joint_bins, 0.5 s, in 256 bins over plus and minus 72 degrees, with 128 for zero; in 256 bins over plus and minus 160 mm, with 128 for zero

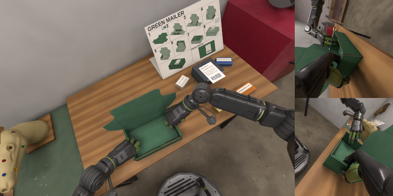R joints 45 44 -54 95 94 -66 -56, 440 -126 43, 0 11 -99, 1 99 11, 3, tips 14 37 123, 23 54 126, 4 55 125, -10 43 56, -22 42 51. L joints 33 49 -54 114 63 -43 -55, 449 104 42, 54 -9 -84, 6 100 -6, 35, tips 14 -22 124, 24 -71 125, 7 -72 125, -10 -42 74, -21 -40 60. Torso joints 424. Base. Camera 263 -31 729, 48 -6 -88, -42 -89 -17

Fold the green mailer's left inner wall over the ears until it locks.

133 122 128 115 132 121 117 0 128 128 128 128 128 128 128 128 126 128 128 128 128 128 128 127 126 129 128 121 127 136 91 128 128 128 128 128 128 128 128 128 128 129 124 128 128 128 128 128 128 128
